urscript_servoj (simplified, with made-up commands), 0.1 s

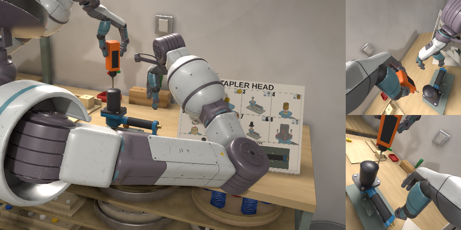R joints 104 39 -48 113 67 -85 24, 737 -65 165, 2 5 -100, 79 61 5, 75, tips 21 10 154, 34 105 155, 9 106 155. L joints 123 39 -50 112 73 -101 41, 704 98 323, 0 1 -100, -93 38 0, 35, tips 22 -30 153, 34 -85 155, 8 -87 154. Torso joints 289. Base. Camera -325 -712 594, 82 44 -37, 49 -87 6
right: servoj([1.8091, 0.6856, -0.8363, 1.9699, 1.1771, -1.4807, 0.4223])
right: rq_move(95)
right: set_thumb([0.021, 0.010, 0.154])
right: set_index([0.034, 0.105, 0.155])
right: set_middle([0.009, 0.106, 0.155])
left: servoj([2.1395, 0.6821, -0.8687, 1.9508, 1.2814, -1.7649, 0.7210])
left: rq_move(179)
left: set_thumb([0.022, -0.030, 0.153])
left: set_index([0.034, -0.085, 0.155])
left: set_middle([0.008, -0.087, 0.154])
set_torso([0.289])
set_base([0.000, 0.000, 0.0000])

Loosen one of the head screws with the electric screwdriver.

right: servoj([1.8098, 0.6846, -0.8373, 1.9687, 1.1759, -1.4812, 0.4220])
right: set_middle([0.009, 0.106, 0.154])
left: servoj([2.1139, 0.6926, -0.8493, 1.9921, 1.3147, -1.7544, 0.7222])
left: rq_move(210)
left: set_thumb([0.027, -0.073, 0.136])
left: set_index([0.031, -0.061, 0.147])
left: set_middle([0.008, -0.066, 0.146])
set_base([0.000, 0.000, 0.0001])
